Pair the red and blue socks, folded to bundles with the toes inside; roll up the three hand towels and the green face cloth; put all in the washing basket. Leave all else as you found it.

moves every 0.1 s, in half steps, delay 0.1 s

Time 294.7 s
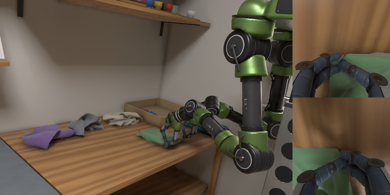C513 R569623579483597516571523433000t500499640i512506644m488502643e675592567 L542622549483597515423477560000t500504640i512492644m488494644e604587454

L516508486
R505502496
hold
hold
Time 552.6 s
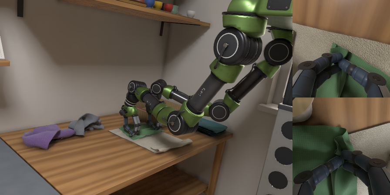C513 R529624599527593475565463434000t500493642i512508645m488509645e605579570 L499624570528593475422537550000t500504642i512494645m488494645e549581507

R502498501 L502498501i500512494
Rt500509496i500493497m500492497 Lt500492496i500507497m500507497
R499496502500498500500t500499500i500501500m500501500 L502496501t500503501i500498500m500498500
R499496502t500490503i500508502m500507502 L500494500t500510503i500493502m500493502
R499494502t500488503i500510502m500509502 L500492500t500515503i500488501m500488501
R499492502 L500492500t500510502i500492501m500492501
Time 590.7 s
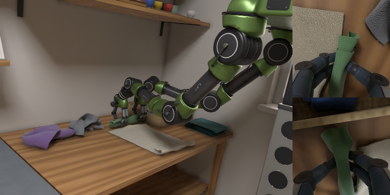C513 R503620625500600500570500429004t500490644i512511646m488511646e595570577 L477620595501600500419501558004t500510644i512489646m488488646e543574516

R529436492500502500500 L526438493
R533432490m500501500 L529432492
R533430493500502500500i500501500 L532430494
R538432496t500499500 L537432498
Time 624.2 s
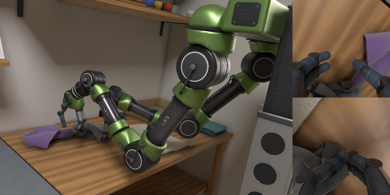C513 R467624547497600502524503403000t500495642i512502643m488508646e557587521 L433602509492599507405490531040t500529645i512472646m488472646e510599458

L502498501
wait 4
Rt500511494i500494497m500487494
Rt500503499i500501500m500494497
Rt500494502i500509502m500502500
Rt500490504i500511503m500505501
R503498499t500489504i500511503m500505501
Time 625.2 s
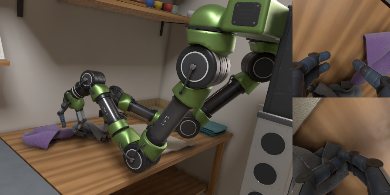C513 R467624547497600502524503403000t500495642i512504644m488509646e557587521 L433602509492599507405490531040t500529645i512472646m488472646e510599458

Rt500491503i500506502
Rt500494500i500505500m500505500
Rt500497500i500503500m500503500
R503498499t500499499
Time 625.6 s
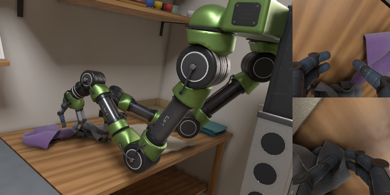C513 R467624547497600502524503403014t500483646i512514647m488514647e557587521 L433602509492599507405490531040t500529645i512472646m488472646e510599458

hold
Rt500497500i500504500m500503500
hold
R504498498m500503500
Ri500501500
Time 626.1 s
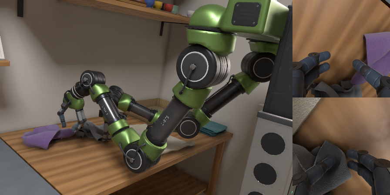C513 R467624546497600502524503403022t500480646i512519647m488518647e557587521 L433602509492599507405490531040t500529645i512472646m488472646e510599458

Rt500497500i500503500m500504500
R503496499t500497500
R503488499500498500500t500496500i500504500m500504500
R504480498t500497500i500503500m500503500
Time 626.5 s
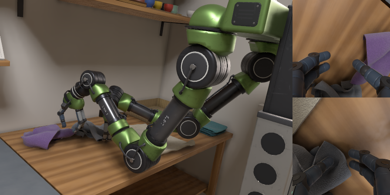C513 R467624546497600502524503403027t500477646i512522647m488522647e557587520 L433602509492599507405490531040t500529645i512472646m488472646e510599458

R505470496500496500500t500496500i500504500m500504500
R505466496500496500500
R507462497500496500500t500496500i500504500m500504500
R507462497500496500500
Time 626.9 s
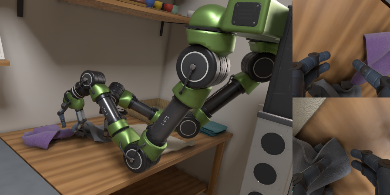C513 R467620546497600502526503403034t500474646i512525647m488525647e557587520 L433602509492599507405490531040t500529645i512472646m488472646e510599458

R505468496
R504480498
R503490499
hold
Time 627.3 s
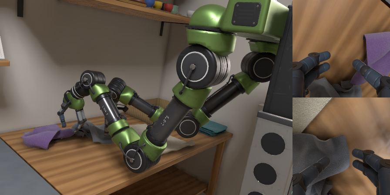C513 R468614545497600502527503404040t500471646i512528647m488528647e556586520 L433602509492599507405490531040t500529645i512472646m488472646e510599458

hold
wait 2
R507486526502494501500 L513500513498502499500
R513472551502486501500 L523504527497504498500
R518462573503482502500 L532506535497506498500
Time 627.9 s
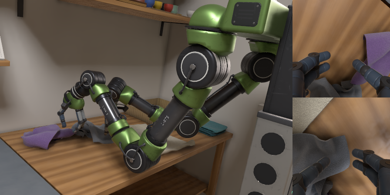C513 R468614546497600503528503404040t500471646i512528647m488528647e556586520 L433602509492599507405490531040t500529645i512472646m488472646e510599458

R519462578502482504500 L535508539497508498500
R519464578503482502500 L538508541498508496500
R517468577503482502500 L540508542498508496500
R513478581503482502500 L546508548498508496500
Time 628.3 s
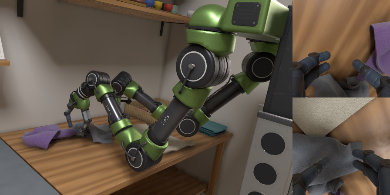C513 R471608559496600504538505408040t500471646i512528647m488528647e558587526 L439603516494600505407493535040t500529645i512472646m488472646e512599461

R512490586502482501500 L552510556497508498500
R510500589502482501500 L559512563497508498500
R509506591500482500500t500499500i500501500m500501500 L563512568496508495500t500501500i500499500m500499500
R508508592502482501500 L563512568496506495500
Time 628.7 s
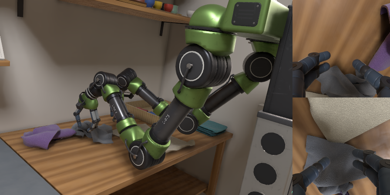C513 R472605573495600504548506413040t500471646i512528647m488528647e559586533 L447605525496600503408495540040t500529645i512472646m488472646e515599464

R508508592502482501500 L563512568496506495500
R509508591503484499500 L563512568498506496500
R508508585503484499500 L561512565498508496500
R506506558 L545508545
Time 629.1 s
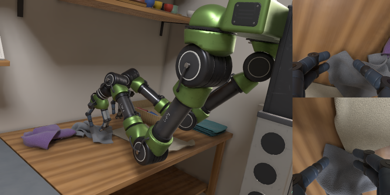C513 R473607588495600504556507418041t500470646i512529647m488529647e560585540 L457607536499600501410498543041t500530645i512471646m488471646e518598469

R505502529
R502498508
hold
L501498498500500500500
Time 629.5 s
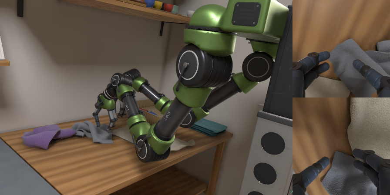C513 R474608597495600505561507421042t500470646i512529647m488529647e560584544 L464609543500600500411500546042t500530645i512471646m488471646e519597472

hold
R496504495497496501500 L503502502500494500500
R485512490496490500500 L505512508501484498500
R475520487497484498500t500501500i500499500m500499500 L505520510502474497500t500498500i500501500m500501500
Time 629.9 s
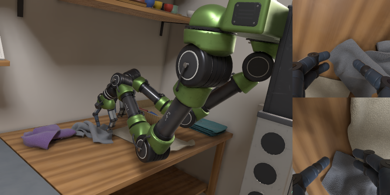C513 R474608597495600505561507421042t500470646i512529647m488529647e560584544 L463609543500600500411500545042t500530645i512471646m488471646e519597472

R469526485495482497500 L507524511502468497500t500495499i500504499m500504499
R470528484495482497500 L507524511502466497500t500499500i500501500m500501500
R468526482494482498500 L507524511502466497500
R470526484494480498500t500501500i500499500m500499500 L507524511502466497500t500501501
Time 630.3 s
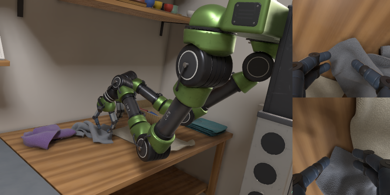C513 R469612595496600501569503428040t500471646i512528647m488528647e558581545 L464613545502600501404502529037t500527645i512473646m488473646e520597473

R472526485494480498500 L507524511502468497500
R477526488496484500500 L505524510501474498500
R482526491 L505524508503484499500
R490528494 L505524503
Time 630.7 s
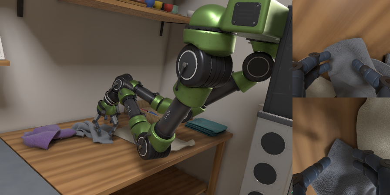C513 R464617592498600497577500436039t500472646i512527647m488528647e555578545 L465617547504600503401504510038t500528646i512473646m488473646e520596475

R496526495 L504526500
R498526496 L504526500500500500500
R499526497 L503528499
R499522497 L502522501
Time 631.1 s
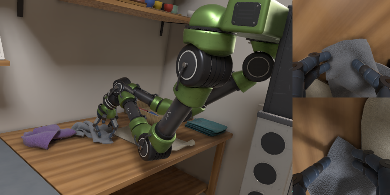C513 R462622592498600497578500437039t500472646i512527647m488527647e554578545 L466622548504600504400504507038t500528646i512473646m488473646e521597474

hold
R501504498
hold
hold
